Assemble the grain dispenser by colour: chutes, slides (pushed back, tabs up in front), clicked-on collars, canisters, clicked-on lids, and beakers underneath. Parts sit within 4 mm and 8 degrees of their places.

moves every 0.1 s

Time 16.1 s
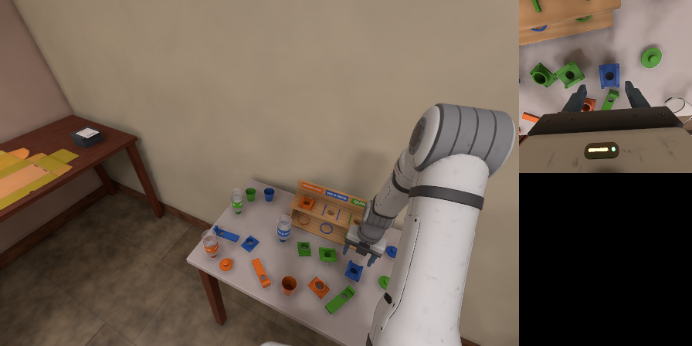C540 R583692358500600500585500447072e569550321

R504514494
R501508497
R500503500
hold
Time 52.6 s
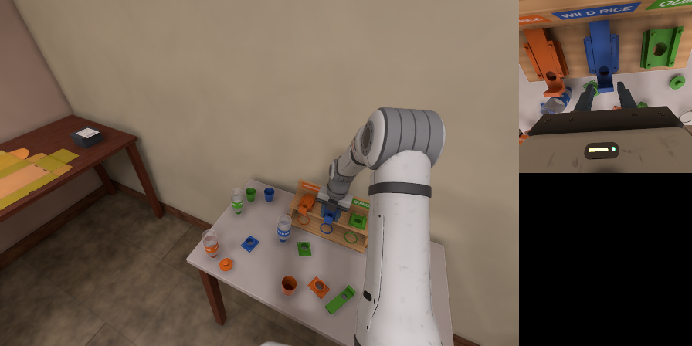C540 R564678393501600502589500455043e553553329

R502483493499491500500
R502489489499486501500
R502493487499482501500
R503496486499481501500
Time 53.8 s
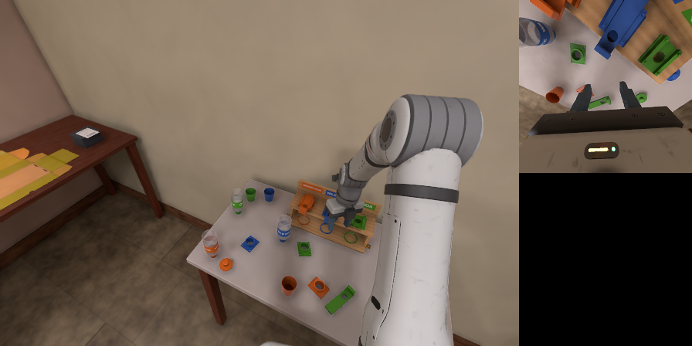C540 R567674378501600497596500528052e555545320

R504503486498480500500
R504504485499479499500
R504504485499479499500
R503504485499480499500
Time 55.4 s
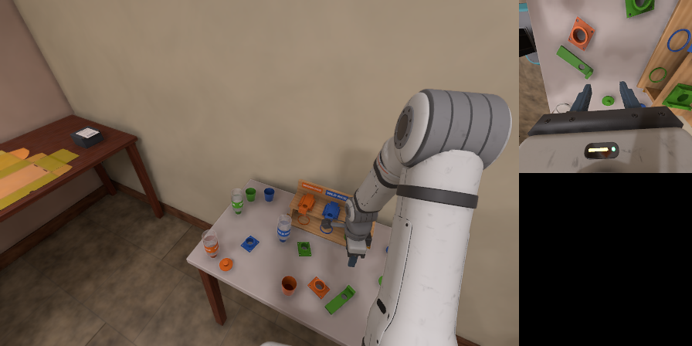C540 R573683354512599499513500599052e557542315

R503509486500479499500
R503510485500479499500
R504510486500480499500
R503511487500481498500
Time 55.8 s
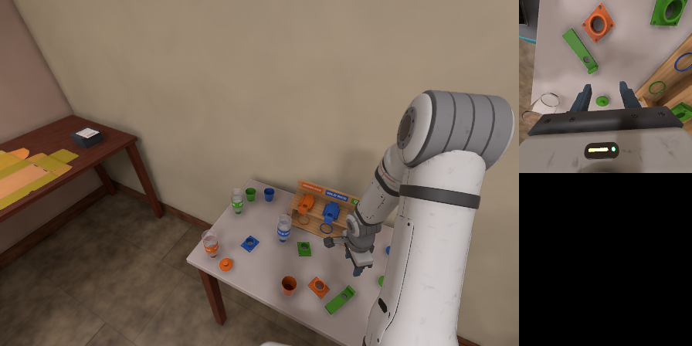C540 R575687349514599503484500599052e559542316

R503512487500481498500
R503512488500482499500
R503511490501485499500
R502511491501488499500
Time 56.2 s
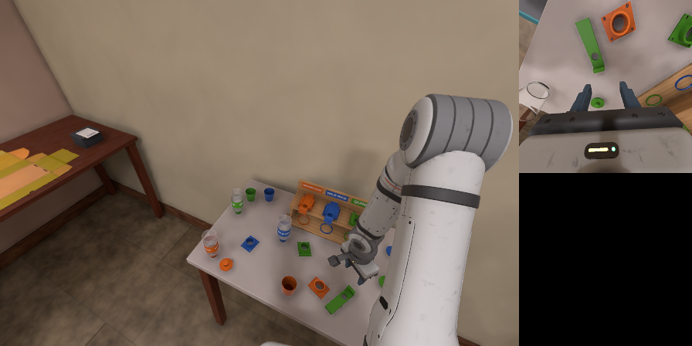C540 R576692344515599506461500592052e561544318

R501511492500489499500
R502511493500489499500
R502513494500491500500
R501515495501492500500
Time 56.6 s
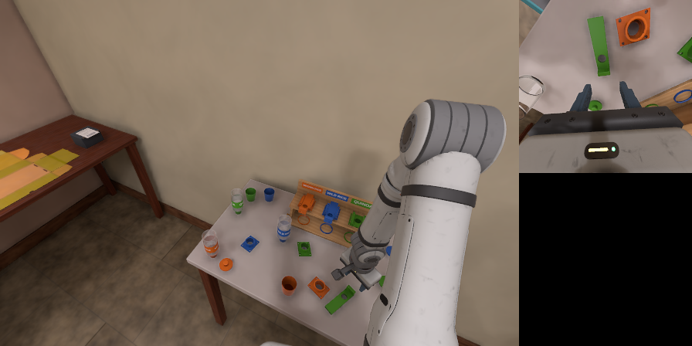C540 R577697341514599508448500585052e564548321

R500513497
R499508499
R500503500500499500500
hold
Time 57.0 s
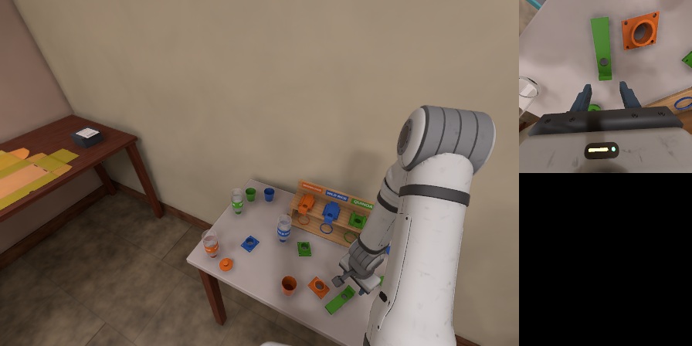C540 R577701340514598510444500583052e565551324

hold
hold
R500507500
R501516500
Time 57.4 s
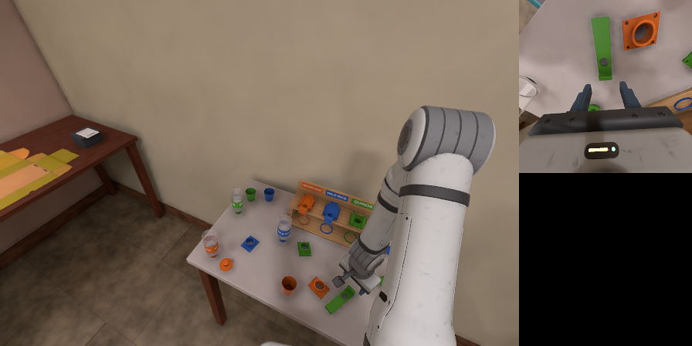C540 R577702341514598510444500583052e566552324

R501526501
R500530501
R500526499
R500517499
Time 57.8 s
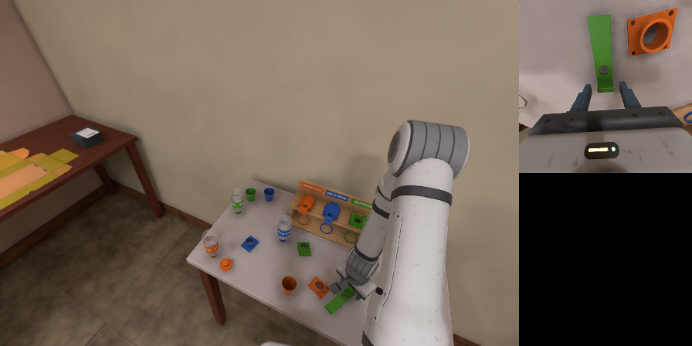C540 R577712340514599510444500583052e568562332

R500508500
hold
hold
hold
R500500499500500500474
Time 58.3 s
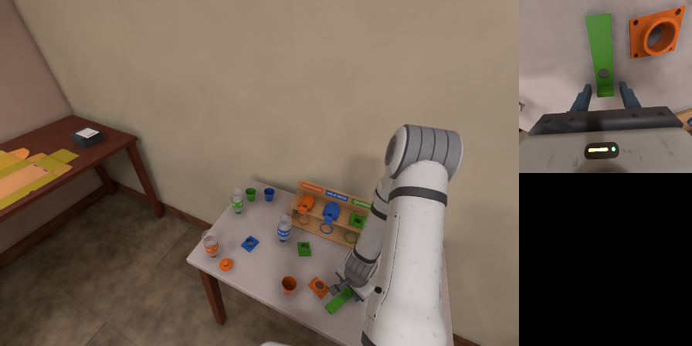C540 R577715341514599510444500583052e569564334

hold
hold
R500499500
hold
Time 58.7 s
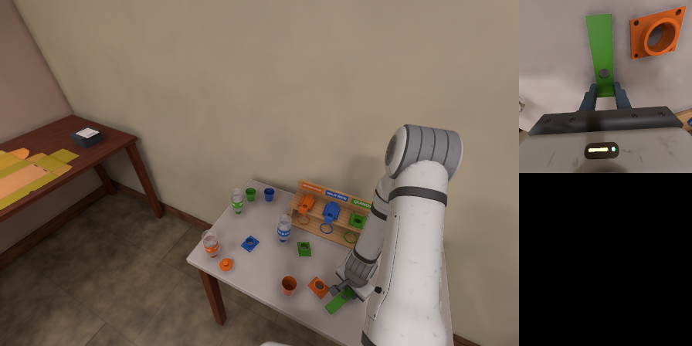C540 R577715341514599510444500583031e569564334

hold
R500499500
R500493500500500500494
R500485500500501500500
R501475502500505500500
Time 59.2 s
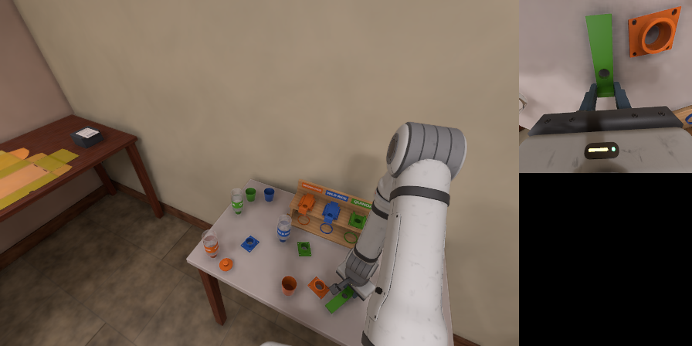C540 R577712341514598510444500583030e568561332

R502470505500510500500
R502473507500512500500
R502480507500513500500
R502484507500513500500
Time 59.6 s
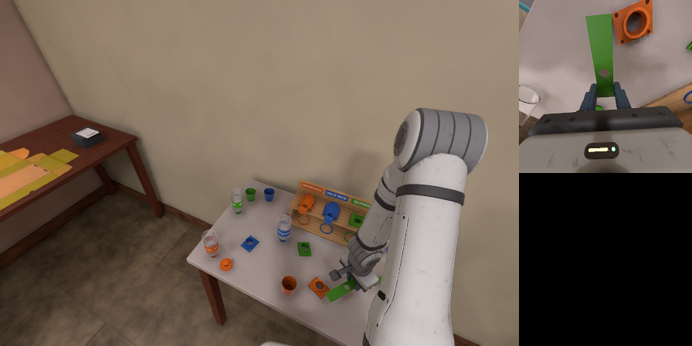C540 R578702343515598508455500589030e565552325

R502485507500513500500
R502486506499514500500
R502487507499515500500
R502486509500517500500
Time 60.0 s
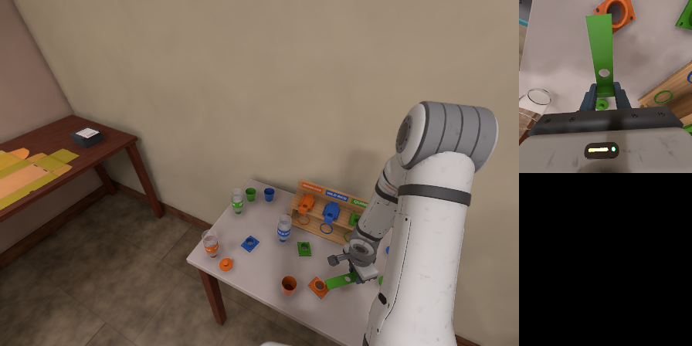C540 R579696346517599504476500597030e563548321

R502485509500519500500
R502485509500521500500
R503486510500522500500
R503486510500521500500
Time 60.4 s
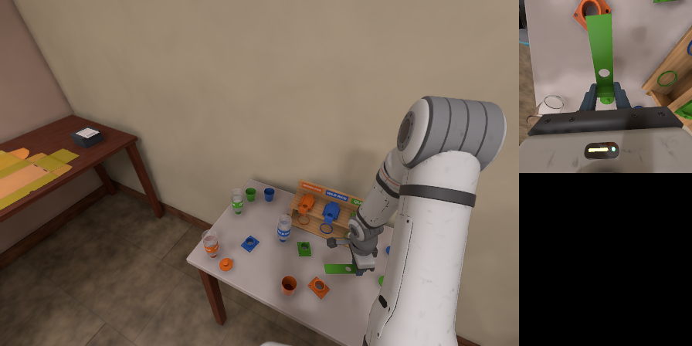C540 R580690350517599499504500600030e561545319

R502486510500521500500
R502487510500521500500
R502489510500521500500
R503489511500521501500
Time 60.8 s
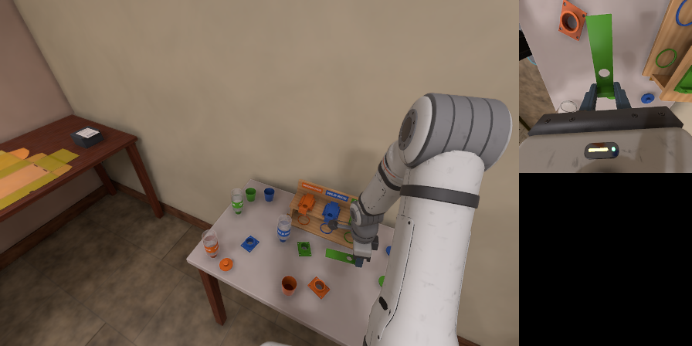C540 R581684354516599495532500595030e560544317

R503489511500521501500
R503489510500521500500
R502490510500520500500
R502491510500520500500
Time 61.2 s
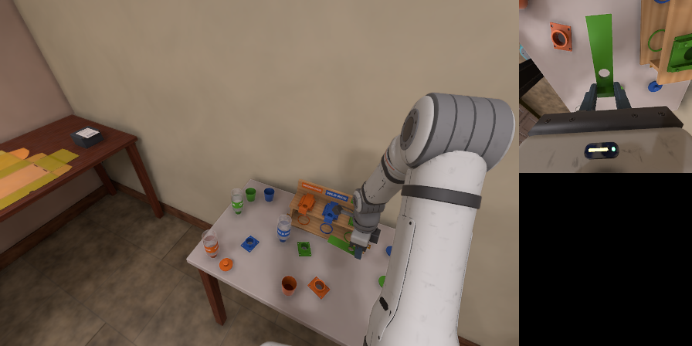C540 R582680358513599491558500581030e560543317

R502491510500521500500
R503491511500521500500
R502491511500521500500
R502493511500521500500
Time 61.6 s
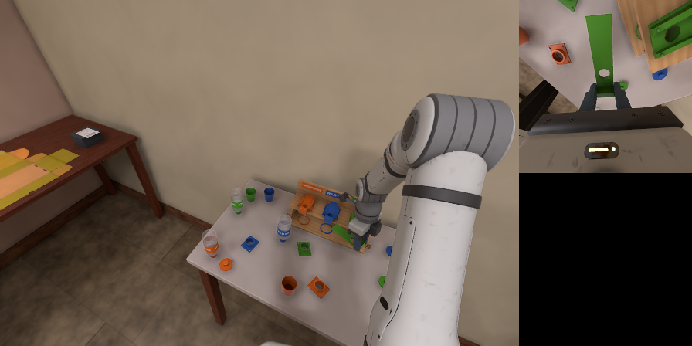C540 R582676362509599487580500561030e561544317

R502493510500521500500
R502493510500520500500
R502493511500520500500
R502494511500521500500
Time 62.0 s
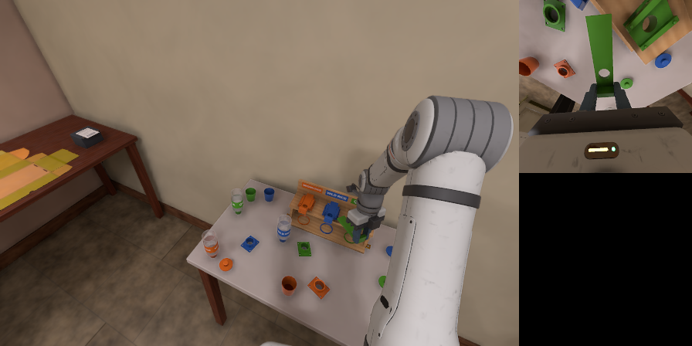C540 R583674367505599485594501535030e562545318

R502495511500521500500
R502495511501521500500
R502496511501520500500
R502497511500520500500
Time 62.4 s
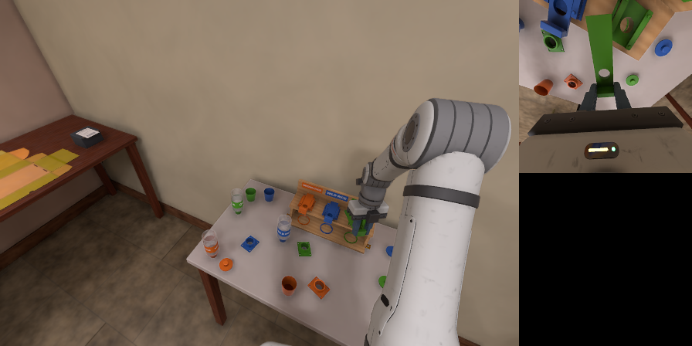C540 R584672371500599485600501506030e564547320

R502498511500521500500
R502499511500521500500
R502501511501521500500
R502504511500520500500
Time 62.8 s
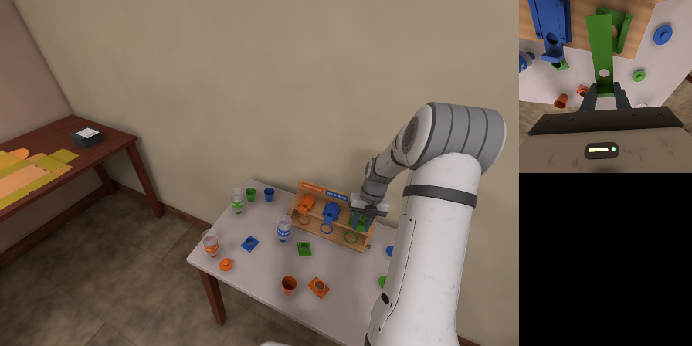C540 R585671375496599485598501481030e566549322

R502507510500518500500
R501510508500514500500
R501513506501511500500
R500511503
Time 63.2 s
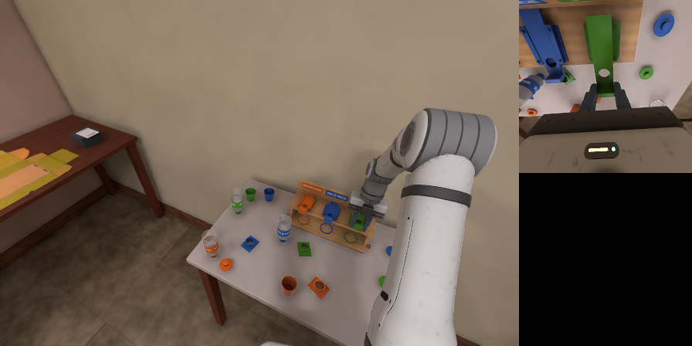C540 R585675379493599487590501457030e567553325

R500507501
R500503500500501500500
hold
hold
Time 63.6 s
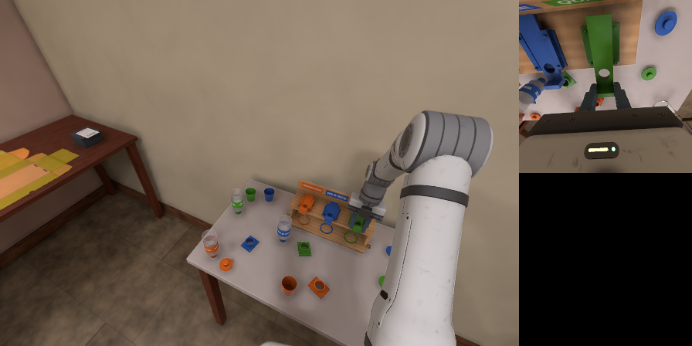C540 R585678379492599487589501454030e568554326

hold
R500503501500499499500
R501507502
R501510502499499499500
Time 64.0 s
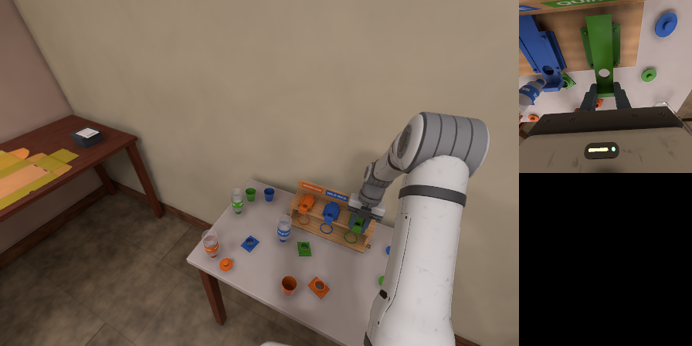C540 R586679380493599487589500455030e568555326

R501509501
R501508501
R501507502
R502505504
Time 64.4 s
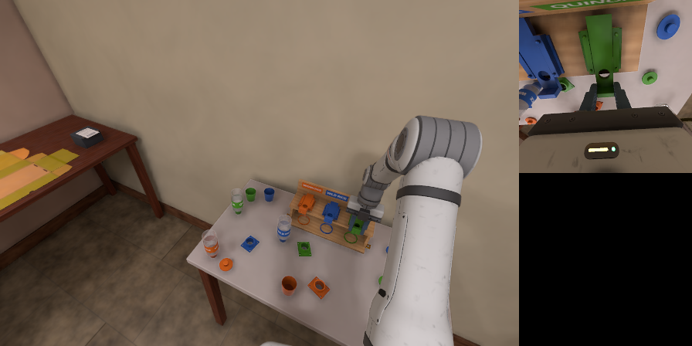C540 R586683381494599486590500455030e569558329

R502502504
R502500503
hold
R500500500
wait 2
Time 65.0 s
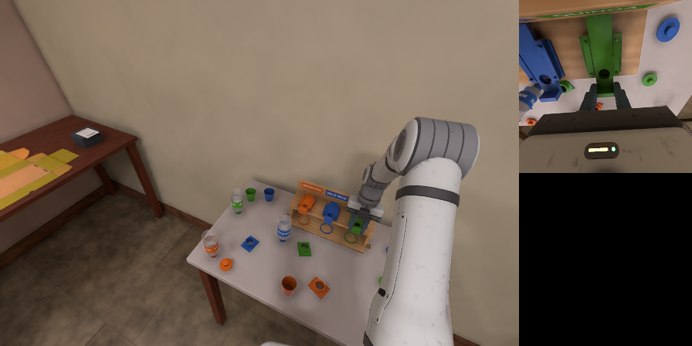C540 R587683382494599486590500455030e569559329

R500500500500500500514
hold
hold
hold
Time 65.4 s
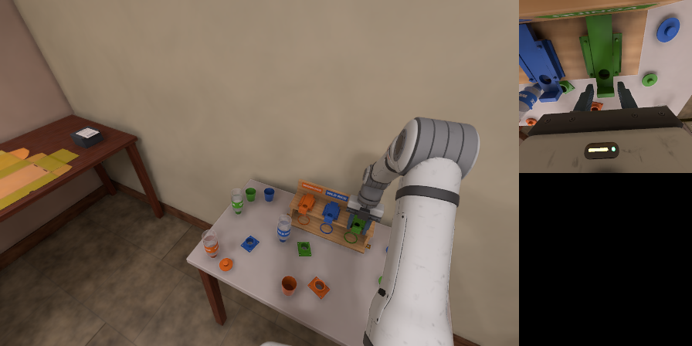C540 R587683382494599486590500455044e569559329

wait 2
R500493499
R499485499
R498477498500498500500
R495475495500495500500
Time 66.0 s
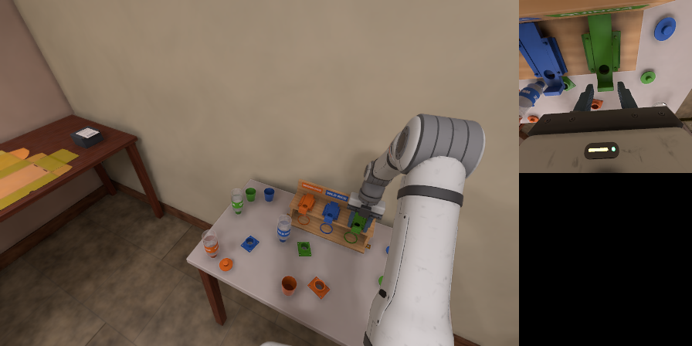C540 R586678382494599486590500456044e568556327

R490480490500490500500
R485488484500486500517
R481497479500482501500
R479502477499481501500
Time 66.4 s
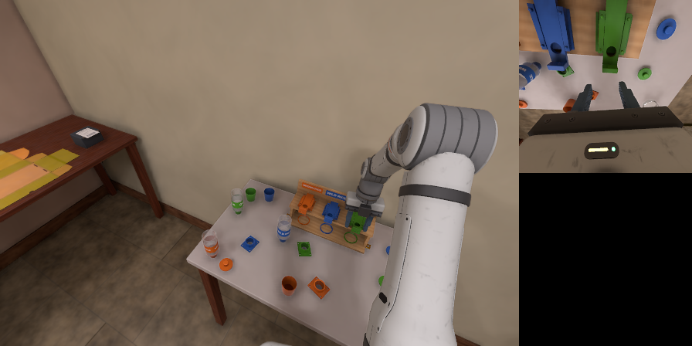C540 R581673376496599485596500473054e564549322

R478505477499480500500
R478507477499480500500
R478509477500479500500
R479511476500479500500
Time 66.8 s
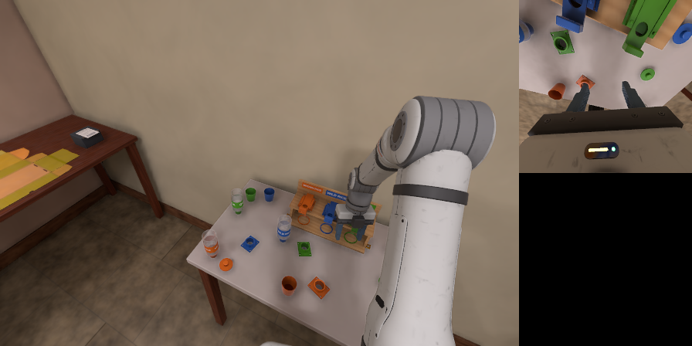C540 R572676366501599484600500502061e558545320

R478512477500480500500
R478513478499480500500
R478516477499480500500
R479518477499479501500
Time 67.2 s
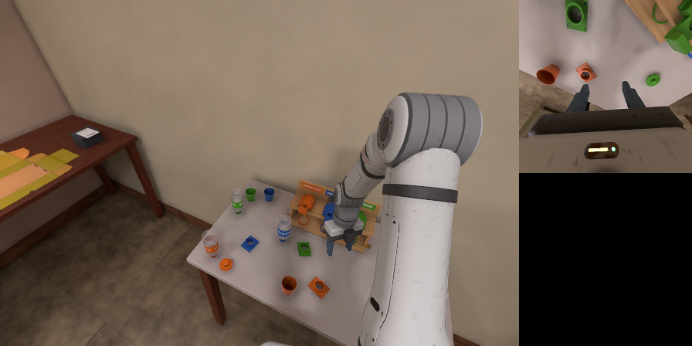C540 R563681357506599484595499530061e553544319

R479520477500479501500
R479523478500480500500
R479528479500481500500
R481531481499483500500
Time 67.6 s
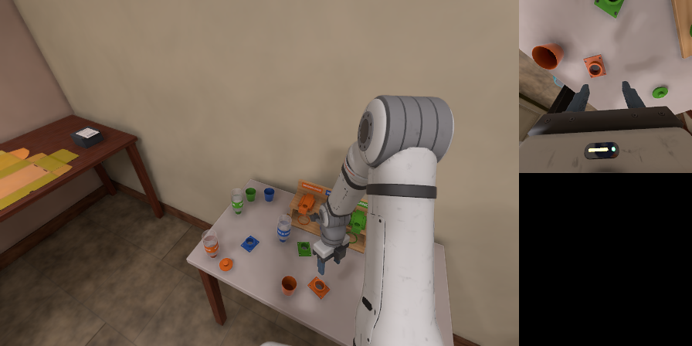C540 R555691348510599486583500556061e547547323

R487529486499488500500
R492523491500493500500
R497515496
R499508498500499500500
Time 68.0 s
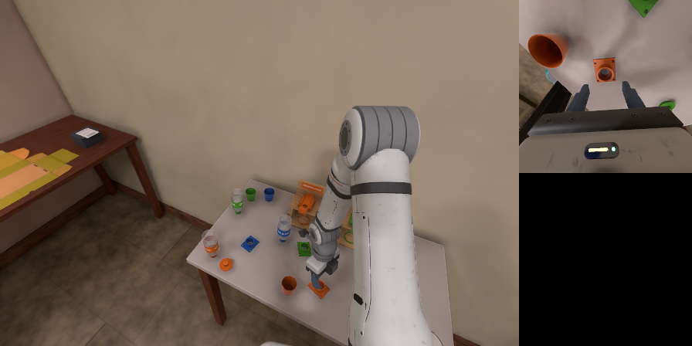C540 R551701344512598487576500565061e544553329

R500503500
R500501500
hold
hold
R500506500
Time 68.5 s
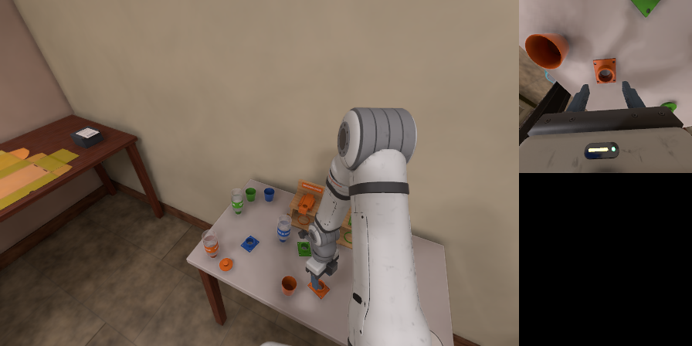C540 R551702344512598487575500566061e544554330

R500514500
R500524500
R500528500
R500524500
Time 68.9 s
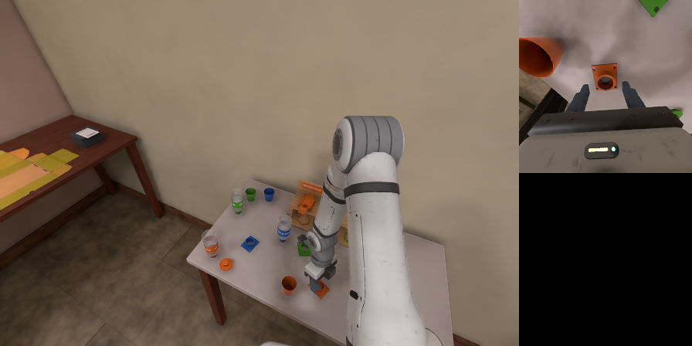C540 R551710344512598487575500566061e544561336

R500515500
R500507500
hold
hold
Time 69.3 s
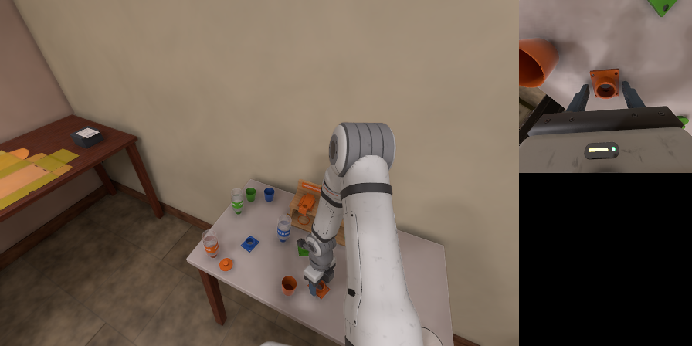C540 R551714344512598487575500566061e544565339

hold
R500500500500500500460
R500500500500500500460
R500500500500500500460
R500499500500500500460
R500499500500500500460
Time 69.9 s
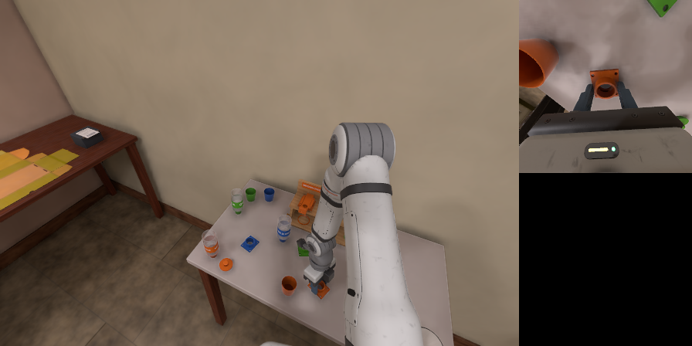C540 R551714344512598487575500566040e544565339

R500500500500500500461
hold
hold
R500496500
R500489500
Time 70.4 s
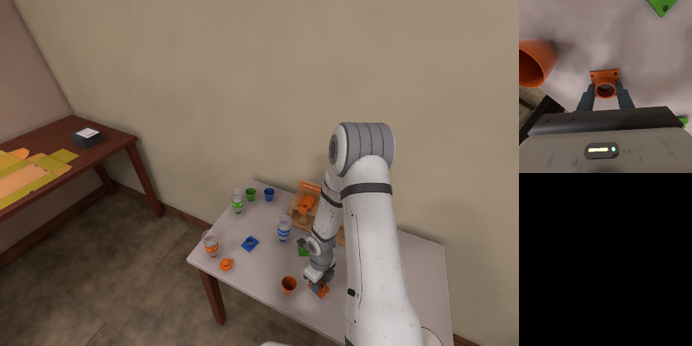C540 R551714344512598487575500566038e544564338

R500477501
R500465504500502500500
R500455512500506500500
R499451521500510500500
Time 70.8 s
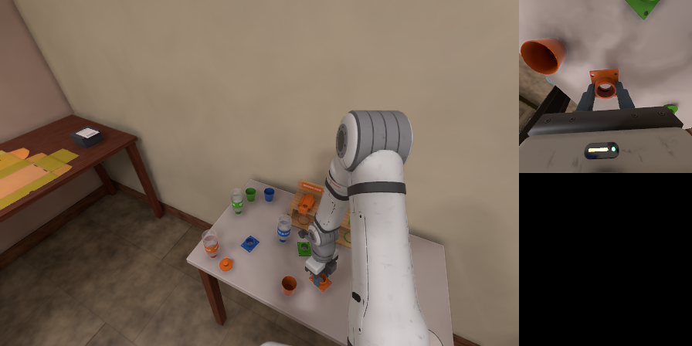C540 R551701346511598487578500563038e544554330

R498452531500514500500
R498458538500518500500
R498465542500520500500
R498471544500520500500
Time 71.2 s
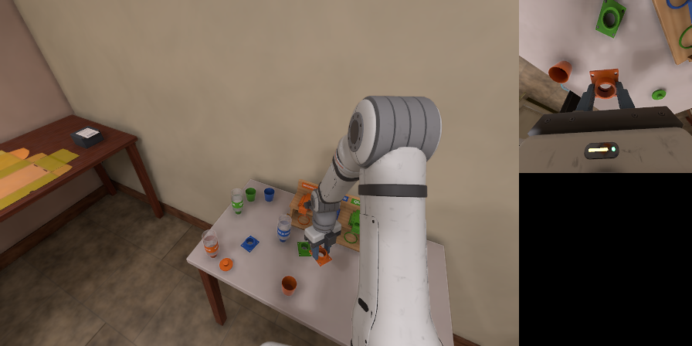C540 R550683360508598484590500543038e544546322

R498476544500520500500
R498480544500521500500
R498484544500521500500
R498487544500521500500
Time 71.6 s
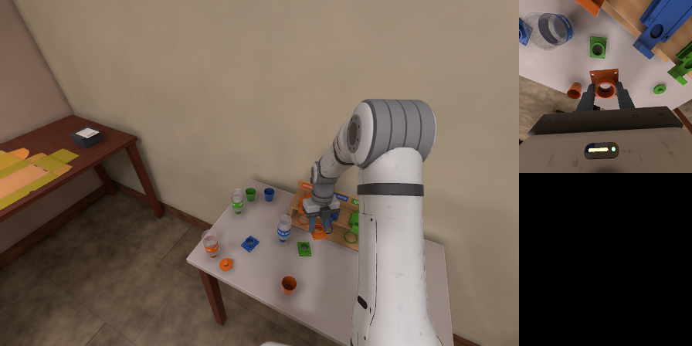C540 R549674378503598483599500516038e545549325

R498489543500520500500
R498491544501520500500
R498494544501521500500
R497497544501521500500
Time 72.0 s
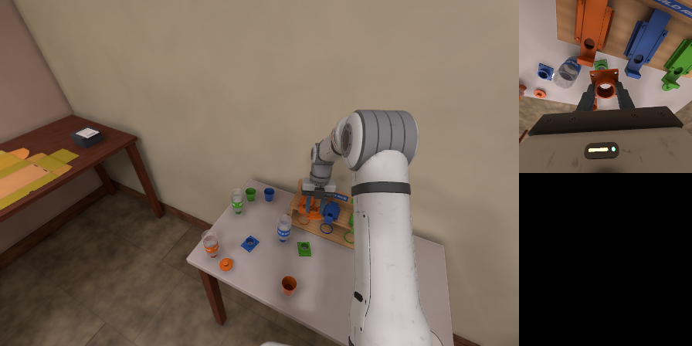C540 R548671396497598483599500487038e546557333

R498500543501520500500
R498504541501519500500
R498508535500516500500
R498511527500512501500
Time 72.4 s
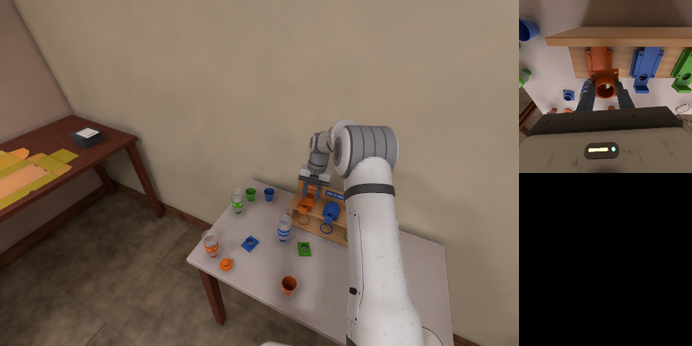C540 R547672412493598484592500461038e547569341

R499511516501508501500
R500508507501504500500
R500504502
R499502500
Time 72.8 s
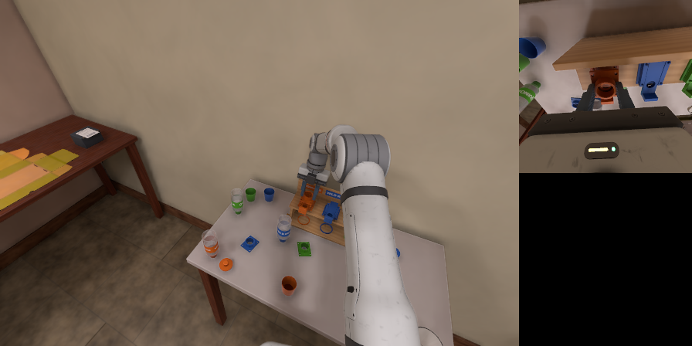C540 R546675417491599485589501455038e547574344

hold
hold
hold
R500503500
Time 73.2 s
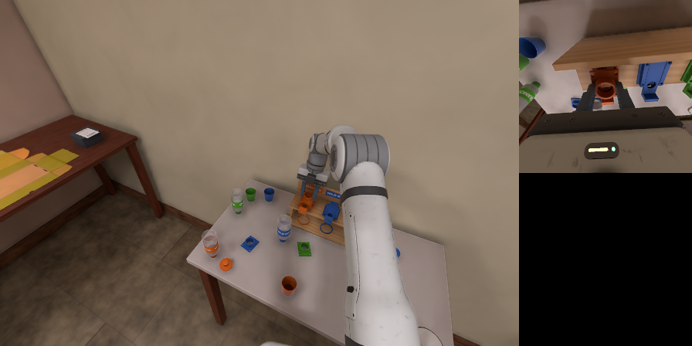C540 R546676417491599485589501455038e547574344

R500506500499500501500
R500508500
R501508500
R500507499
